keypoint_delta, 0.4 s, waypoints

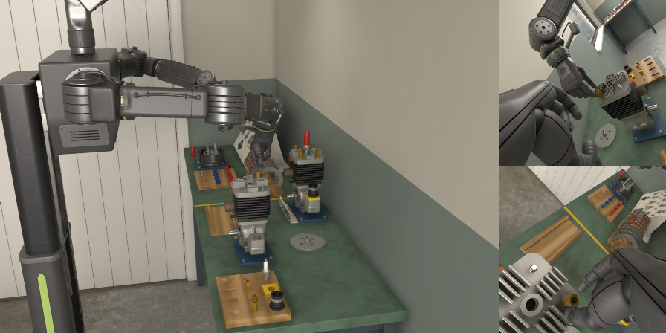R 18 528 1456, 6 96 -26, -25 26 93, 12, tips 13 22 105, 12 57 106, 5 36 62, -8 34 55, -18 33 50. L -83 462 1632, 17 95 -26, -51 31 80, 18, tips 14 -18 90, 14 -60 91, 5 -36 62, -8 -34 55, -18 -32 50. Base. Camera 776, -1 34 94, 100 2 0

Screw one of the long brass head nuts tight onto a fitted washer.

R481509485544506548525499512t500506500i501491500m500500500r500500500l500500499 L500500500497501504502499497t500500500i500500500m500500500r500500500l501500500 B500500500
